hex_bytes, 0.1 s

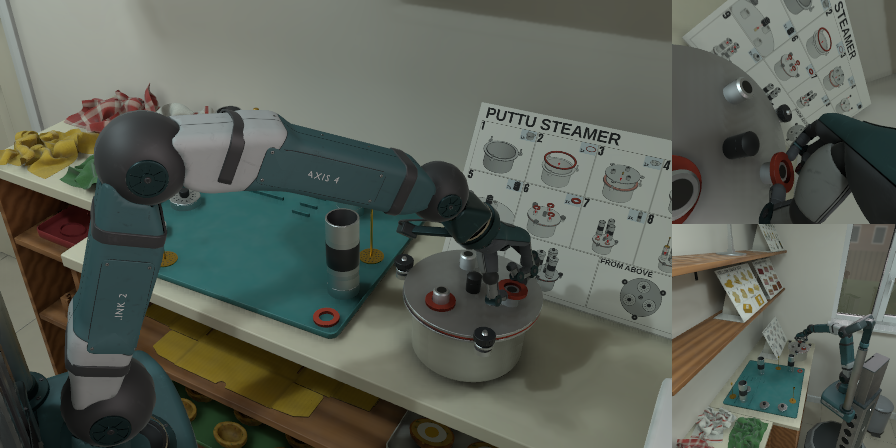R 245 652 786, 26 93 -25, 74 -2 67, 20, tips 16 22 106, 17 71 107, 6 44 70. Base. Camera 781, -1 56 83, 100 2 0

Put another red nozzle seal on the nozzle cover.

8147FE831800800800CD3800800800800800800800800800800800800
